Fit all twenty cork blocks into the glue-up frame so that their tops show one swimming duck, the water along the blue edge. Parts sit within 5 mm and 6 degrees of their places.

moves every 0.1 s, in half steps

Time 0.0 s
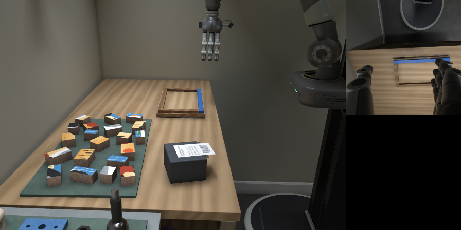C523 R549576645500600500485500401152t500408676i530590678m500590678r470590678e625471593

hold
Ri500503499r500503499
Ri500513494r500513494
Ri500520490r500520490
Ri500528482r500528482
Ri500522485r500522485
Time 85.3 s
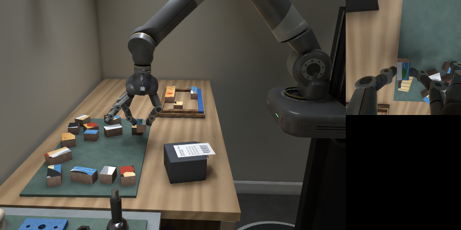C523 R474613516495600500400495499030t500472676i530617663m500525678r470616664e556484516

R539486574500566500500
R546492590498580500500
R552494596498586500500
R552496596500588498500
R550496594500588498500
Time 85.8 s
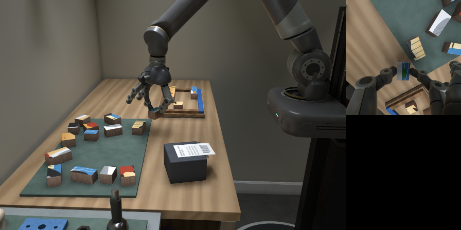C523 R487610540496600503426495567030t500472676i530616663m500525678r470616664e564479518

R550498596500586498500
R552498598502586498500e509496516
R552498596502586500500
R552498596502586500500
R550500596500586500500
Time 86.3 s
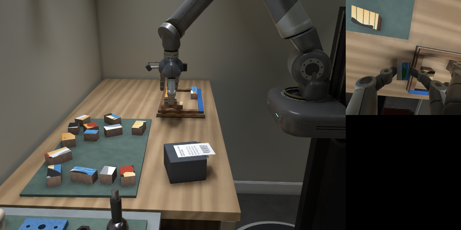C523 R501610567499600505501495600030t500472676i530616663m500525678r470616664e566478522

R550502596500586500500
R552502596500586498500
R552502596500586498500
R550504596502584500500
R550506596502586500500
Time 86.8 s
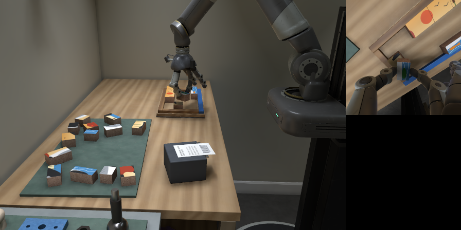C523 R515610593503600503575496566030t500472676i530616663m500525678r470616664e562482529

R550504594502584498500
R544504586502574498500
R537504572502562500500
R530502553502546500500
R520502537502532500500
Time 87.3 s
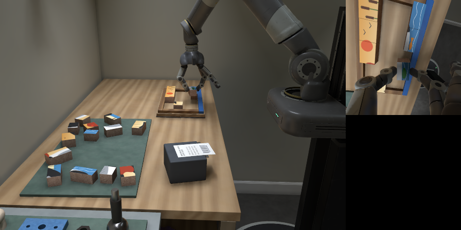C523 R526611614505600500600495507030t500472676i530616663m500525678r470616664e555489537

R511502523502520500500
R507500512500512500500
hold
hold
hold
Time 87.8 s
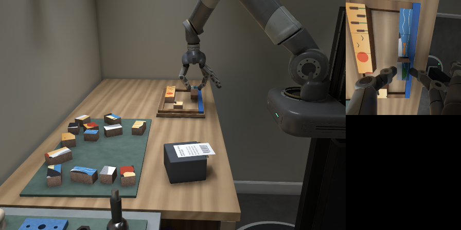C523 R528611618505600500600495496030t500472676i530616663m500525678r470616664e554491539

R500500500
hold
R500504500500502500500
R500510500
R500520500
R500530500
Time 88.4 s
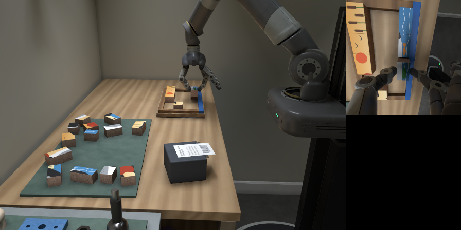C523 R528613618505600500600495495030t500472676i530616663m500525678r470616664e553492540

R500530500
R500526500
R504520502
R506516504
R504512502500500502500
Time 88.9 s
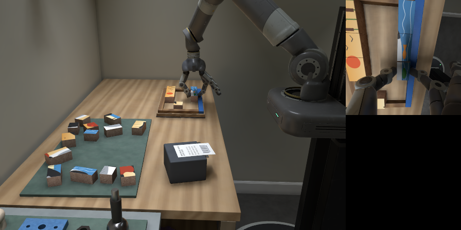C523 R528620618505600500600495495030t500472676i530616663m500525678r470616664e551495542

hold
R500502500
hold
hold
hold
R500500498t500502499i500499501m500498499
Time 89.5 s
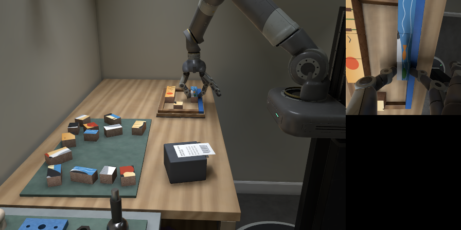C523 R529622619504600500600496495030t500472676i530616663m500525678r470616664e551495542

Rt500501500i500499500m500499500
Rt500499500i500501500m500501500
R500500500t500497500i500501499m500502500
Rt500496500m500503500
Rt500495500m500504500
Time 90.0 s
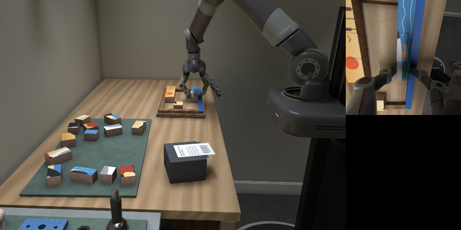C523 R529622618504600500600496495035t500469676i530616664m500528678r470616664e551495542

Rt500495500i500504497m500505500r500504497
Rt500497500i500506495r500506495
Ri500506495r500507495
Ri500505496r500505496
hold
Rr500501499
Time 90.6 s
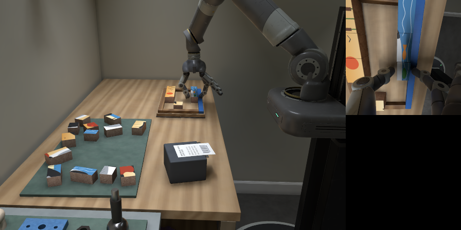C523 R529622618504600500600496495043t500466676i530625657m500532678r470624658e551495542

hold
hold
R496476492500498500500r500501499
R491454482500496500500
R480456461500492500500
R467474440500486498500
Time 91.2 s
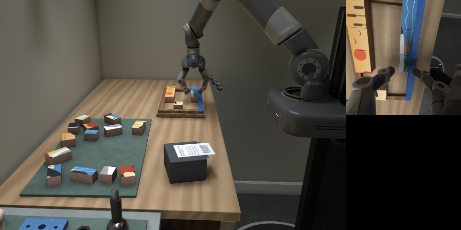C523 R526615614504600500600496499043t500466676i530624657m500532678r470625657e554491537

R452488416500480498500
R445494395500476500500e510474446
R441496389500476500500
R441496389498476500500
R439496389498474498500
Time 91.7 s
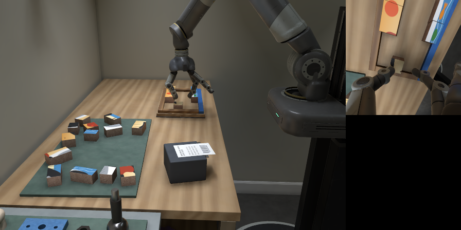C523 R513613590504600502598496518043t500466676i530624657m500532678r470625657e556485522

R441496389500474500500
R441496389500474500500
R441496389498476500500
R439498389498476500500
R439500389498474500500
